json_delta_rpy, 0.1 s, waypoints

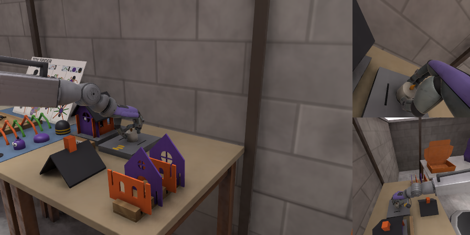R 751 -485 835, 23 -11 -97, 67 -70 24, 32, tips 16 23 122, 21 71 123, 4 68 122, -9 32 78, -18 32 70. Base. Camera -149 -780 1192, 94 14 -31, 14 -99 -1

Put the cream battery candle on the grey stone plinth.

{"arm": {"position": {"x": -0.9, "y": 0.8, "z": -0.7}, "rotation": {"roll": -0.3, "pitch": 0.1, "yaw": -0.2}, "grip": 0.18, "thumb": {"thumb_x": -0.1, "thumb_y": 9.2, "thumb_z": -2.0}, "index": {"index_x": -0.2, "index_y": -3.1, "index_z": -0.3}, "middle": {"middle_x": 0.2, "middle_y": -4.7, "middle_z": -1.6}, "ring": {"ring_x": -0.2, "ring_y": 0.0, "ring_z": 0.4}, "little": {"little_x": 0.1, "little_y": -0.4, "little_z": -1.1}}, "base": {"forward": -0.3, "left": 0.4, "turn_left": 0.0}}
